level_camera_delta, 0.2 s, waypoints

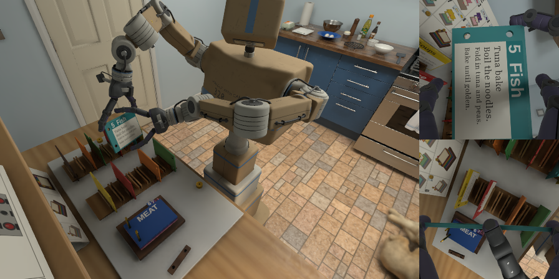R -292 471 615, -22 96 -17, 33 23 91, 126, tips 0 -84 139, 0 84 140. L -272 505 604, -95 21 -22, -28 -90 33, 126, tips 0 72 146, 0 -71 147. Base. Camera 786, 2 67 74, 100 -4 0

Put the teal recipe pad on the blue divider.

R500501501t500506503i500492504 L500500500i500500500 B500500500
